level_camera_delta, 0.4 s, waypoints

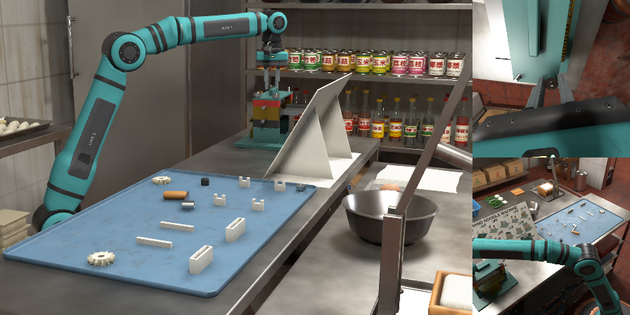R 127 306 2255, 0 100 0, -100 0 2, 26. Base. Camera 495, 0 25 97, 100 0 0

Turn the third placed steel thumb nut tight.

R501499501500622499474 B500500500
